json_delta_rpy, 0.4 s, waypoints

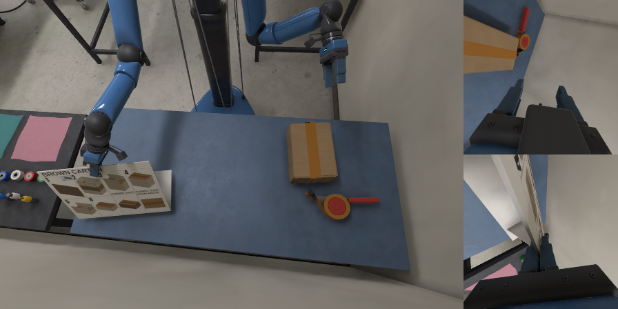R 747 -314 287, 52 -39 -76, 85 15 50, 7. L 393 528 405, 86 18 -47, 44 17 88, 65. Base. Camera 921 261 1067, -34 -9 -94, -9 99 -6

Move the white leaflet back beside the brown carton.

{"right": {"position": {"x": -42.0, "y": 53.0, "z": 0.5}, "rotation": {"roll": -0.4, "pitch": -0.3, "yaw": 26.2}, "grip": 0.00}, "left": {"position": {"x": -0.5, "y": 0.5, "z": 0.0}}}
